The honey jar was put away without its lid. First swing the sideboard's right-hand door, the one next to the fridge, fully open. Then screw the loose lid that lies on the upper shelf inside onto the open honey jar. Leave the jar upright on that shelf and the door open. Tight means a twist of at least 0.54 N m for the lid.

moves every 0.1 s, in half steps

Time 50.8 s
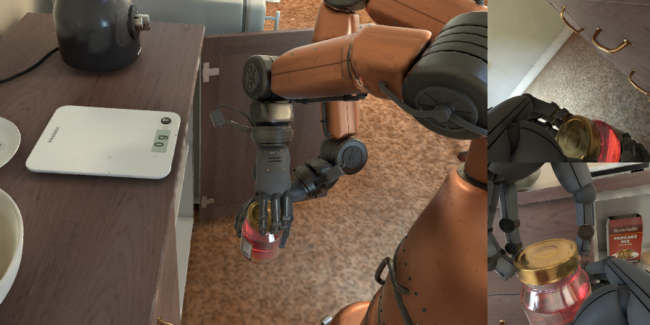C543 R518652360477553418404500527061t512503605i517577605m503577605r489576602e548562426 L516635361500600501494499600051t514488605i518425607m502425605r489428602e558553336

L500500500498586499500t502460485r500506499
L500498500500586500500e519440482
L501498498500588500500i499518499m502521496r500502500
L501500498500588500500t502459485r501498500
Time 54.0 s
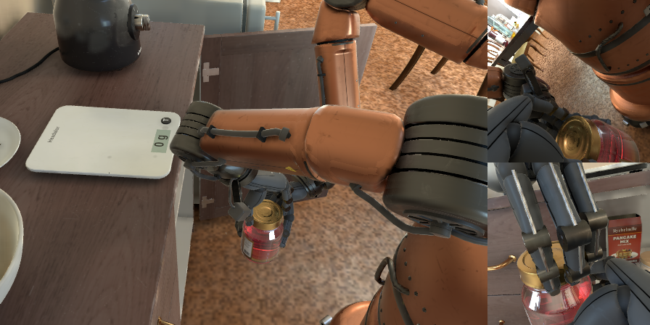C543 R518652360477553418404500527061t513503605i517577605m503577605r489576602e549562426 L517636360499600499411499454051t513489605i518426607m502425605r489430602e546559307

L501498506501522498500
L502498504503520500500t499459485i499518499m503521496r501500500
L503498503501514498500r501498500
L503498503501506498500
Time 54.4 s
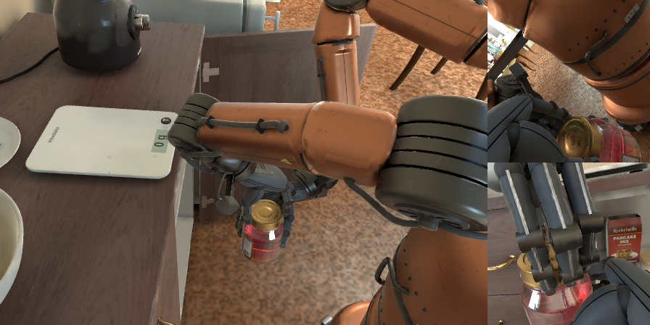C543 R518652360477553418404500527061t514503605i517577605m503577605r489575602e549562426 L517636360499600499406499466051t517489605i517425607m502426606r490430602e546561311

Lt496459484r500501500
Lr500506499
Lt495459485
L502500504501508498500r500502500
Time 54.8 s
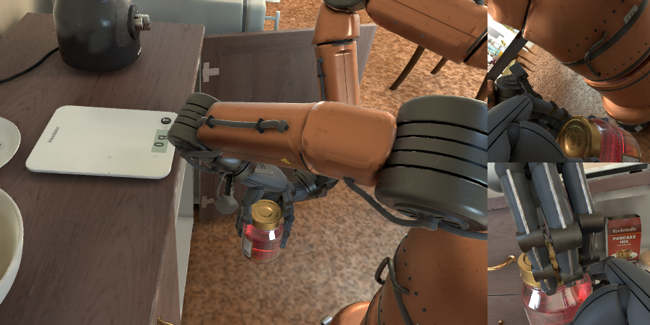C543 R518652360476553419404500528061t514503605i517577605m503576605r489575602e549563426 L517636360499600499406499466051t517489604i516426607m502426606r490431602e546561311

Rt501545488r501494500 L502500504501516498500t494459485r500497500
L503498503501520498500
L503498503501520498500t493458484r500499500
L502500501501514498500t492459484r500506500
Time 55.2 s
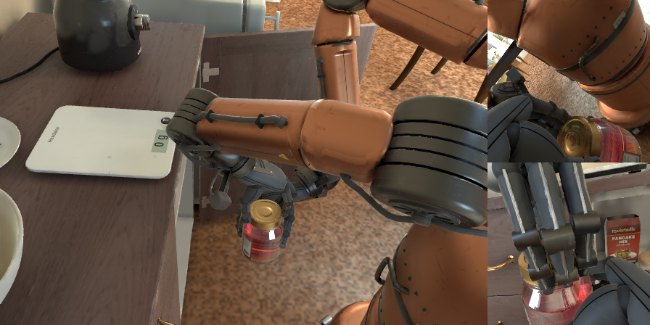C543 R518652360476553419404500528061t515503605i516577605m503576605r489574602e548563426 L517636360499600500403499477051t518489604i515425607m502426606r489428602e546563314

Rt498545488i501473497r501494500
Lt491459484r500503500
L504498501r500496500
hold
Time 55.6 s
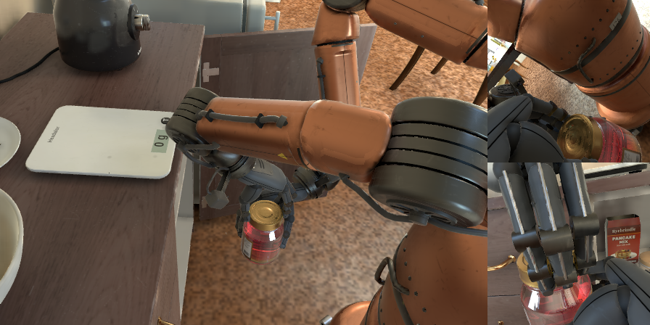C543 R518652360476553419404500528061t514503605i517576605m503576605r489574602e548563426 L517636360499600500402499478051t514489604i516425606m502426606r489431602e546564314

hold
L502498501501510498500t494459485r501505500
L502498501501516498500
hold
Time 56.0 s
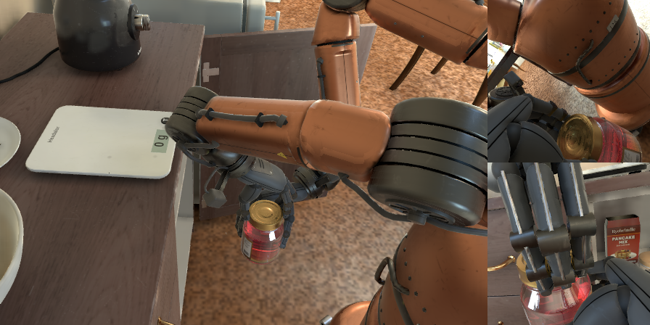C543 R518652360476553419404499528061t514503605i517576605m503576605r489574602e548563426 L517636360500600500402500482051t514489604i515425606m502427606r490431602e546565315

L504498501498508499500t493459485i502519499m504520495r500497500
Rt498546488m501487499
hold
Lm503519496r500503500
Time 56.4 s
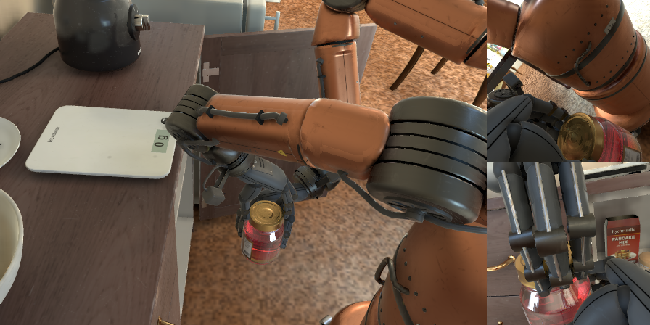C543 R518652360475553419404499529061t514502605i518576605m503576605r489575602e548563426 L517636360500600500401500484051t513489604i516425606m503427605r490429602e546565316

L503500500501510498500r500506499
L502498501501516498500
L502498501t493459485r500497500
L503498500500508500500
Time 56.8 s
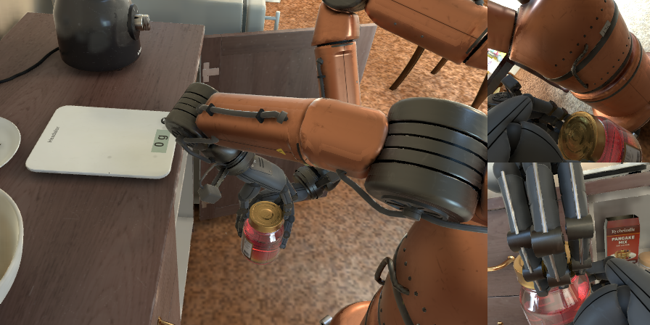C543 R518652360476553419404499528061t511503604i518576605m504576605r489575602e548563426 L517636361500600500401500489048t507487604i517425606m504429605r490433602e546566317

Lt501458483i500525496m502521495r500506500
Lt511465487i499526495m500520495r500506499
Lt514482491m498510498r500505499
Rt504544489m500484498 Lt508504506i500505500m498497503r500494501
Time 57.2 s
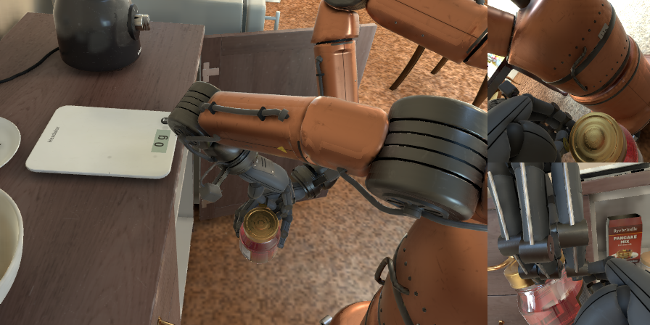C543 R518652360477553419404500527061t510504604i518577605m503577606r489577602e548562426 L517636360501600500400501492000t508448590i517441605m505447602r490437601e547566318

Lt503535516i500484502m499479504r500485502
Lt499556515i500473500m500468502r500476501
Lt497562510i500474498m500470501
Rt508544489 Lt501558498i500482497m500480499r500487499
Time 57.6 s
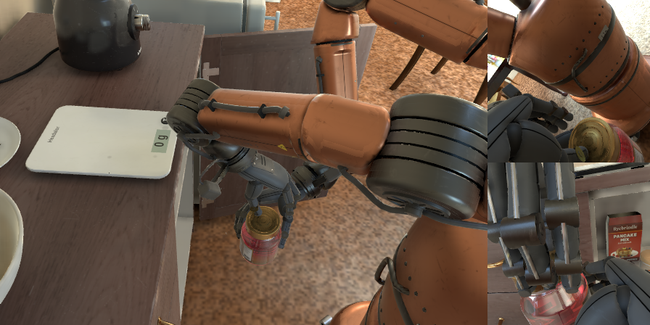C543 R518653361478554419404501527061t507504604i517577605m502578606r488577602e548563426 L517635360500600500400500492050t510482606i517418606m504420606r490415603e547565317

L499510502t505548487i500493498r500495499
Rt509545489r501492500 Lt504521493
Lt501499501
Lt498489505
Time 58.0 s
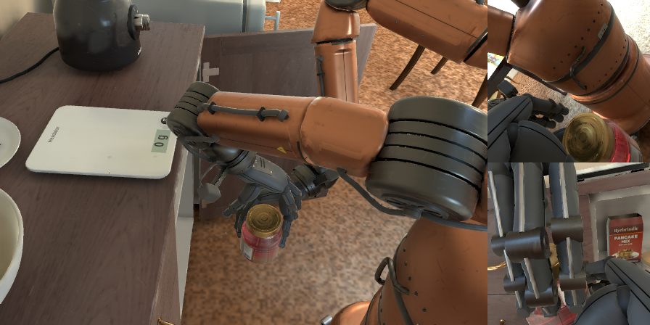C543 R518652360478553418404500526061t510503604i518576605m503577606r489576602e549562426 L517636360500600500400500492081t514522598i517411604m504410605r490410602e547566318

Lt499489505
hold
Rt507545489
hold
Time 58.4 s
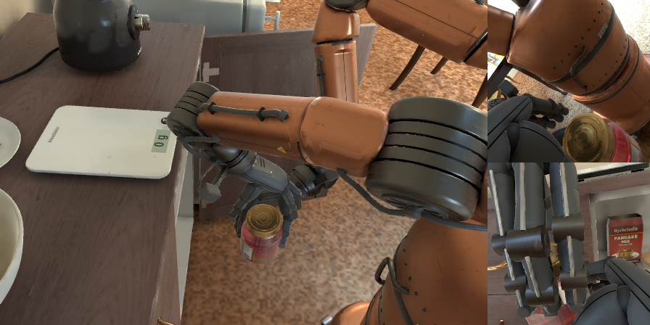C543 R518652360478553418404500526061t511503604i518576605m503577606r489576602e549562426 L517636360500600500400500492081t513511603i517411604m504410605r490410602e547566318

hold
R500498500497500500500 L503498500500486500500t500496501i500506502m500501500r500505500
R502498501494500501500 L503496500500472500500t500482504i500514503m500506501
R502498501492500501500 L504492498500458500500t500493502i500506502m500504500e499464463
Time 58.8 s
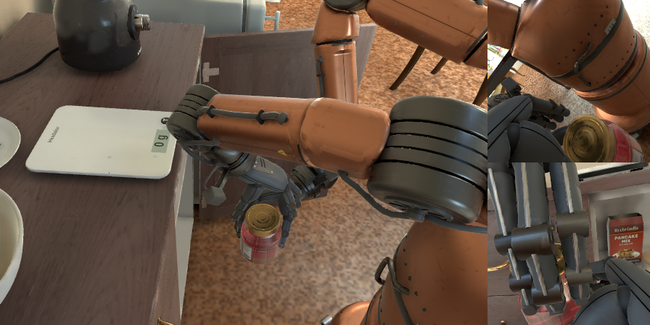C543 R518652360478551417404500526061t512503605i518576605m503577606r489575602e549563427 L517636360500600500402500482080t513507604i517416606m504412605r490414602e546564315

R500498503490500502500 L506492499500444500500t500481503i500510502m500508501
R500498503490500502500t506545488i499474497m500486498 L506492499500436500500t500505499i500495499m500501500
R500498503489500501500 L504492498500434500500t501506499
R500498503492500501500 L506492499500434500500t502510497m500498499
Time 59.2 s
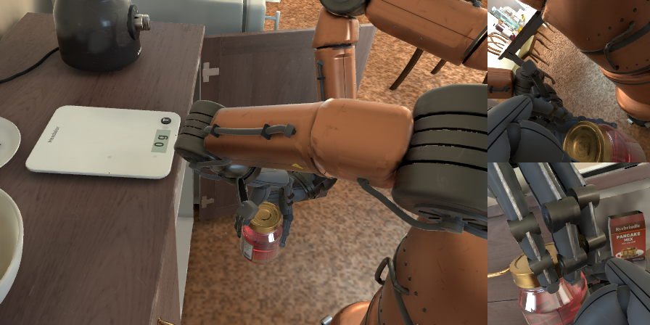C543 R518652361477545413403501526061t512503604i518576605m503577606r489575602e550566429 L518634360500600500420500441073t512503605i517418606m504416606r490415602e546554304

R502498501494500501500 L503496503500432500500t501506498
L502500501500432500500t500501500
L500502500500434500500
L502502501500434500500
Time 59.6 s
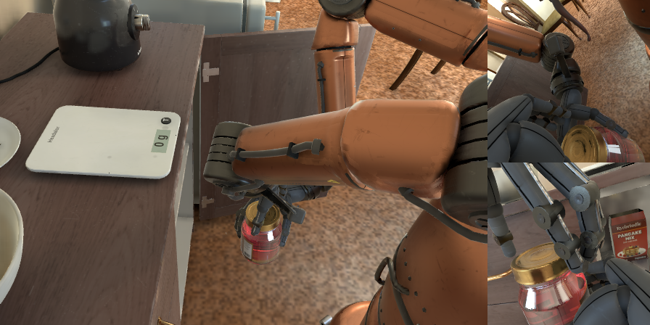C543 R518652361477542412403501526061t513503605i517576605m503577606r489575602e550567430 L518634361500600500458500409079t512508604i517416606m504415605r490415602e549545295

L502504501499434502500
L500508500499436502500t500499500
L499510502500440500500
L499508502500452500500
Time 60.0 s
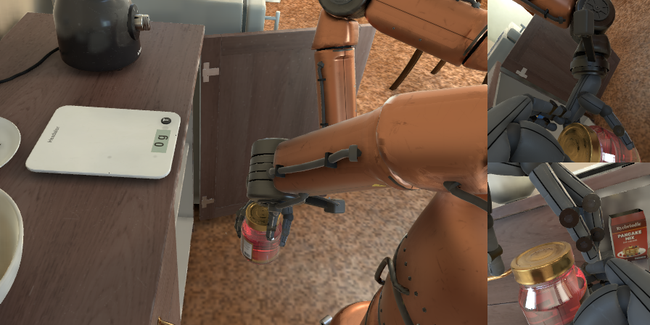C543 R518652361477542412403501526061t513503605i517576605m503577606r489575602e550567430 L518636361501600500505500400078t513506605i517416606m504415605r490415602e552539292

L502504501499468502500
L502500501500484503500
hold
hold
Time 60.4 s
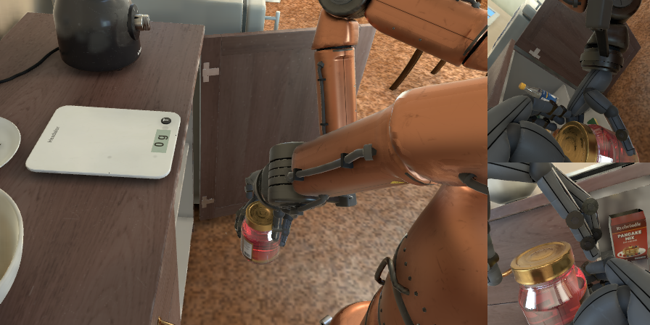C543 R518652361477542412403501526061t513503605i517576605m503577606r489575602e550567430 L518636361500600500521500402078t513506604i517416606m504415605r490415602e553537293

hold
R500498503502500501500 L497500500t500495500i500504500m500506500r500504500
R499498502503500505500
R499496502503500505500 L497498497t500495500r500504500
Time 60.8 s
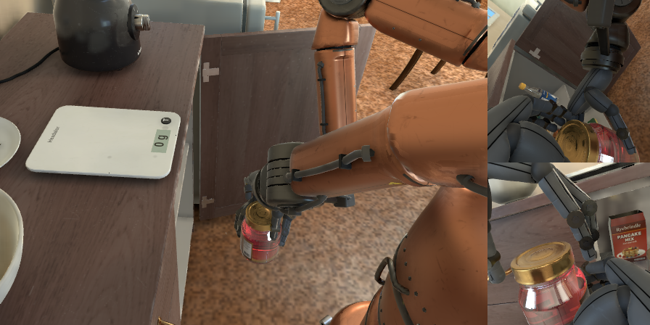C543 R518652361476543413403500526061t513503605i517576605m503577606r489575602e550568430 L518637361500600500520500402070t513502605i517419606m504419605r490418602e553537293

R499496502503500505500 L497498497t500495500i500503499m500505500r500504500
Re497498495 L498498499t500495500i500503500m500505500r500504500
Lt500495500i500504500m500505500r500504500
Rt503545488m501486497 Lt500495500i500505500m500505500r500504500
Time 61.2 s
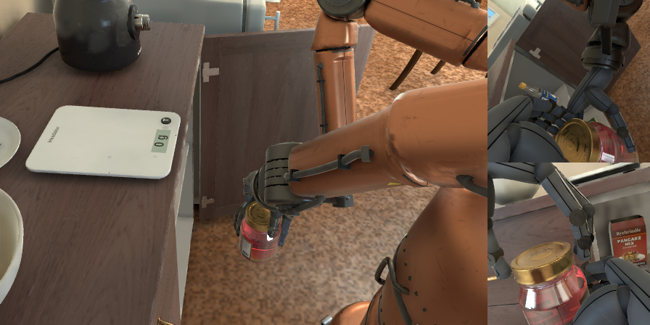C543 R518652361475544414403497526061t513503605i517576605m503577606r489575602e550567429 L517636361500600500520500402060t513497605i517423606m504425605r490422602e553537293

Lt500495500m500505500r500504500
Lt500499500i500504500m499500500r500505500
Lt500501500i501505500r500505500
Lr500505500
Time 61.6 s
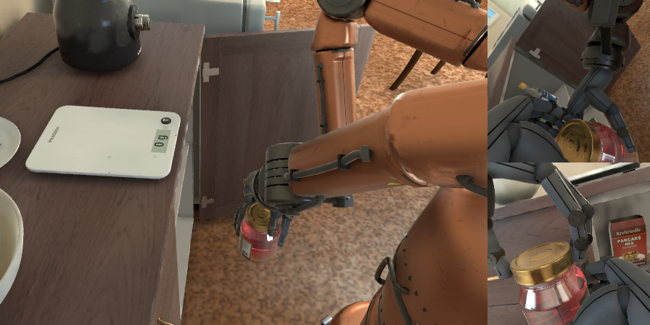C543 R518652361475544414404497526061t513503604i517576605m503576606r489575602e550567429 L518636361500600500520500402057t513496604i517427605m503426605r490427602e553537293

Lt500492500i500503500m500502500r500504500
Lt501473497i499511499m501508499
Lt503458490i499520497m501512498
Lt503456487i499524496m500514498r500501500
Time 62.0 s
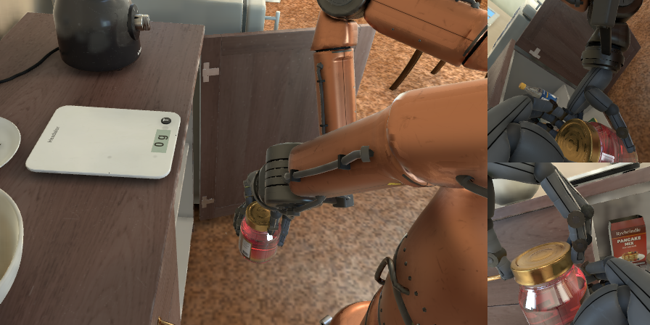C543 R518652361475544414404497526061t513503604i517576605m503577606r489575602e550567429 L518636361500600500520500402052t514492605i518429605m503427605r490430602e553537293

L500498500500502500500t503457486i499527495m500516497r500507499
L500498500500510500500i499527494m500518497
L500500500500516500500t502458485m501518497r501508499
L500500500500520500500t501457485m501517497
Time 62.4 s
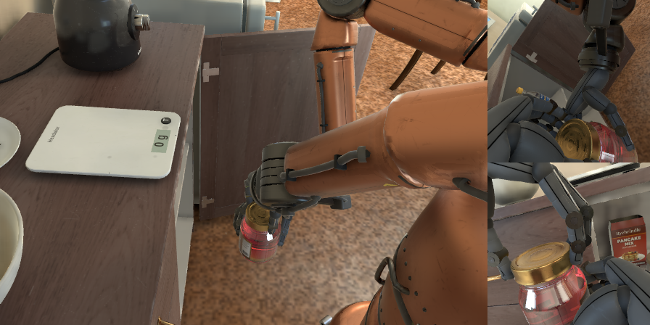C543 R518652361475544414404497526061t513503605i517576605m503577606r489575602e550567429 L518636361500600500514500401050t516491605i517430605m502428605r489432602e553538292

L501498498500520500500
L501498498500512500500
Lt496457485r501507499
hold
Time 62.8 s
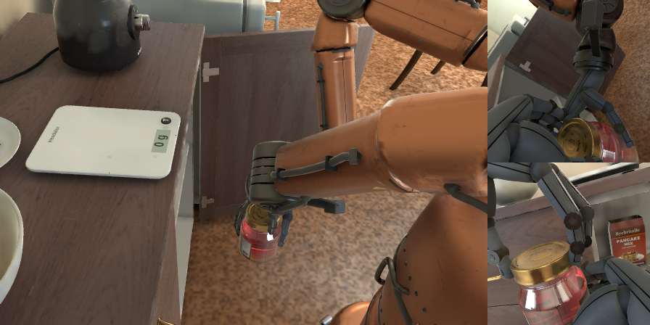C543 R518652361475544414404497527061t513503605i517576605m503576605r489575602e550568429 L517636361500600500505500400049t519491605i517430605m502428605r489434602e552539292

L503500500500502500500t494457485
hold
Lt493457485m502515497
hold
Lt492457485
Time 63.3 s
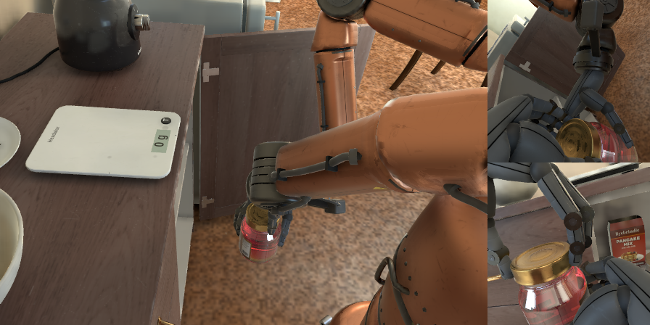C543 R518652361474544414404497527061t513503605i517576605m503576605r489575602e550568429 L518636361500600500505500400049t518491605i517430605m502428605r489434602e552539292

hold
hold
L503500500500514500500t492457484r502507499
L501500498500522500500e496508505
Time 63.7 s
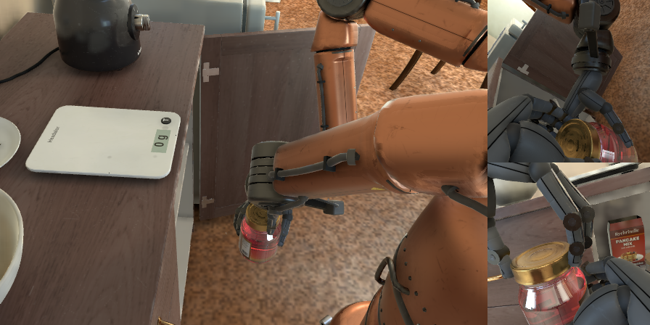C543 R518652361474544414404497527061t514503605i517576605m503576605r489575602e550568429 L518636361500600500500500400049t517491605i517430605m502428605r489433602e552540292

Rt502545488r501493500 L501500498500518500500t491457484m503516497
hold
Lt489457484
hold
Rt500545488i500473497
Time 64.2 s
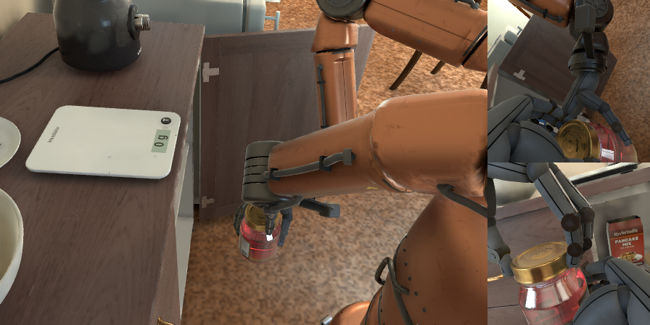C543 R517652361473544414404497528061t514503605i517576605m503576605r489574602e550568429 L518636361500600500497500400049t517491605i517430605m503428605r489433602e552540293

hold
hold
hold
R501496498
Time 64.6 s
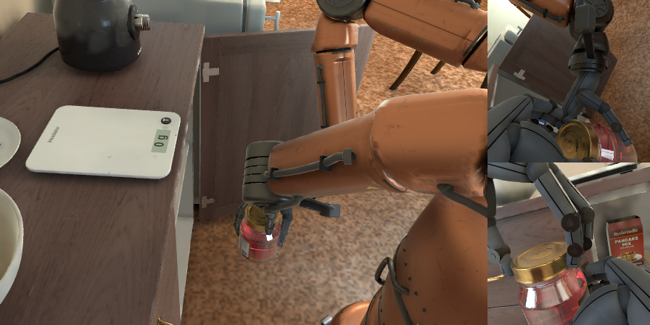C543 R517652361473544414404497528061t514503605i516576605m503576605r489574602e550568429 L518636361500600500497500400049t517491605i517430605m503428605r488433602e552540293

Rt499545488
hold
R503496500498492499500
L502500501502506501500
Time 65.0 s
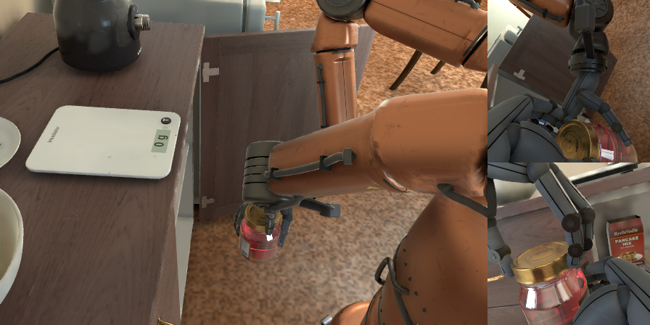C543 R518652361474544414404497527061t514503605i516576605m503576605r489574602e550568429 L518636361500600500497500400049t517491605i517430605m503428605r488433602e552540293

Rt498545488m502486498 L500500500502510501500
L500500500500512500500
Lt488457484i501525495r503508499
hold
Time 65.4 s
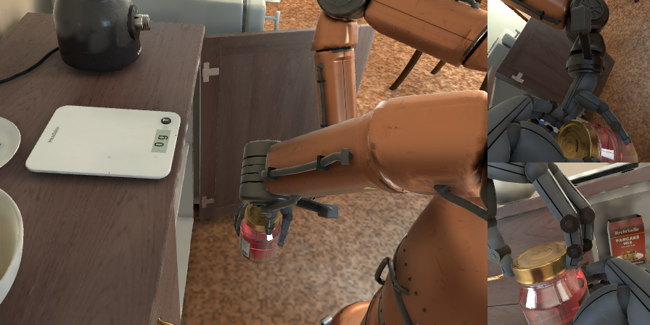C543 R518652361475544414404498527061t514503605i516576605m503576605r489574602e550567429 L518636361500600500494500400049t517491605i517431605m503428605r489433602e551541293

hold
L500500500502510501500
L500500500502514501500
hold
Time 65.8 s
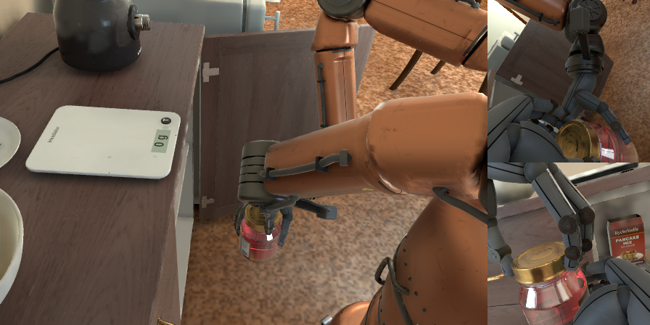C543 R518652361474544414404498527061t514503605i516577605m503576605r489574602e550567429 L518636361500600500491500400048t518491605i518431605m503429605r489433602e551541293

Rt497545488i501473497
hold
hold
L501500498500498500500t494477496i500512499m501508499r502504499
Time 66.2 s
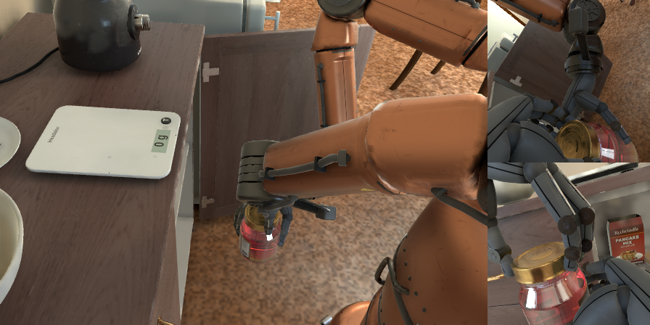C543 R518652361474544414404498528061t513503605i516577605m503576605r489574602e550567429 L518636361500600500491500400048t518491605i518431605m503429605r489433602e551541293

L501500498500492500500t499500500i500500501m500501500r500501500
L500500500500496500500t500502500i500498500m500498500r500498500
Lt498504500i500496500m500496500r500495500
Lt495511499i500490499m500489500r500489500
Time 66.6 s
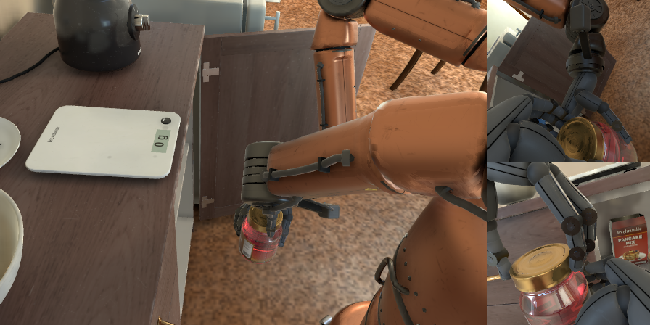C543 R518652361476544413403498525060t506503604i518576605m504577605r489577602e550567429 L518637361500600500495500400056t519495605i519427605m503426605r489430602e551541293

Lt494517498i499485499m500484500r500484500
Lt494514499m501490500
Rt509544489i499475497r501491501 Lt496505500i499495500m501498500
R499500502502502501500 Lt498498501
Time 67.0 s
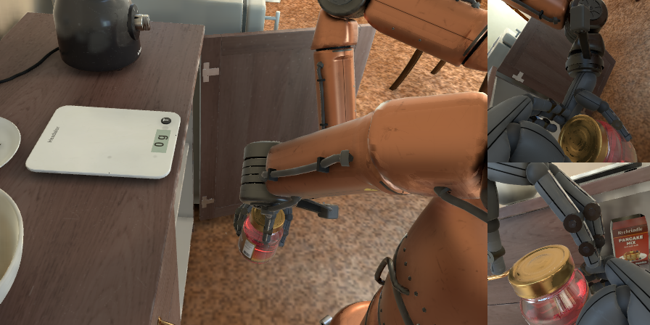C543 R518652361476544413403498525060t504504604i518576605m504577605r490578602e550567429 L518637361500600500494500400081t513509604i518414605m503415606r489416603e551541293

Rt511544489r500491501 Lt499496501i500502501
Rt511545489m499485497r500492500 Lr501500500
Lt500498500i500501500
Rt510545489m499485498r500493500 Lt500499500
